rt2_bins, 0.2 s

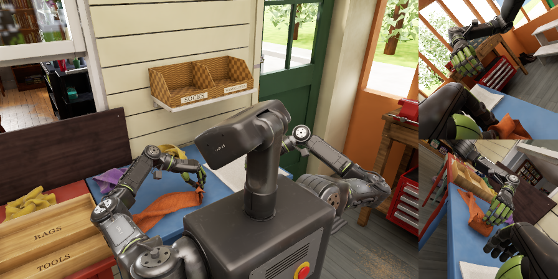R 369 -322 902, 14 32 -94, 42 84 35, 48, tips 15 15 125, 21 78 126, 4 79 125, -12 79 121, -27 81 109. L 469 -120 869, -18 -36 -92, 41 82 -40, 1, tips 14 -36 125, 22 -51 126, 5 -52 127, -12 -47 121, -28 -49 110. Base. Camera -309 326 1536, 75 -48 -46, -54 -84 -2

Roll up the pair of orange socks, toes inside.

0 128 128 128 128 128 128 128 128 128 128 128 128 128 128 128 128 128 128 128 128 128 128 130 131 128 124 130 128 255 128 128 128 128 128 128 128 128 128 128 128 128 128 128 128 128 128 128
